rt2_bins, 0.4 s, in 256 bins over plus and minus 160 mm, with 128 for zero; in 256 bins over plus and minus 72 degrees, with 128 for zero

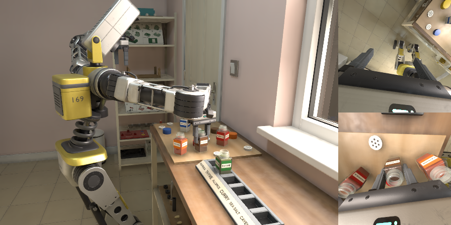R 363 -321 66, 0 0 -100, -99 14 0, 43. L 280 259 360, 0 0 -100, 0 -100 0, 110. Base. Camera -340 -1083 452, 56 79 -25, 82 -58 0

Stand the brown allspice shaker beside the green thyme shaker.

0 128 127 137 128 128 128 177 128 128 128 128 128 128 0 128 128 128
